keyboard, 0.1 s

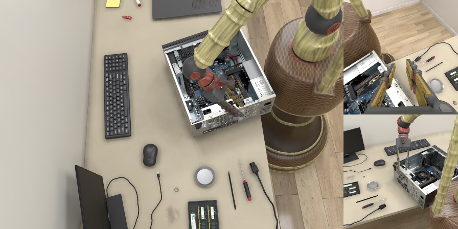R 109 1260 589, 56 81 -19, -32 0 -95, 34. Camera 1541, -11 90 41, 99 12 0

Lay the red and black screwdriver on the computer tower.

> d2 s13 q6 j3
